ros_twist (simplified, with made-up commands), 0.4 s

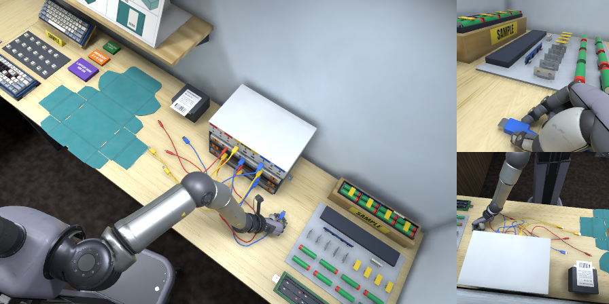R 451 -553 10, 68 -19 -71, -28 -96 0, 3, tips 14 27 104, 14 50 105, 5 36 57, -8 34 51. Base. Camera 81 -424 1130, 44 12 -89, 36 -93 5

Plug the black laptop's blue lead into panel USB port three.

twist: {linear: {x: 0.004, y: 0.009, z: 0.066}, angular: {x: 0.00, y: 0.00, z: 0.00}}
gripper: {position: 0.000}
thumb: {thumb_x: -0.003, thumb_y: -0.025, thumb_z: 0.011}
index: {index_x: -0.005, index_y: 0.025, index_z: 0.015}
middle: {middle_x: 0.000, middle_y: 0.000, middle_z: -0.007}
ring: {ring_x: 0.000, ring_y: 0.000, ring_z: -0.004}
cmd_vel: {linear: {x: 0.000, y: 0.000}, angular: {z: 0.000}}
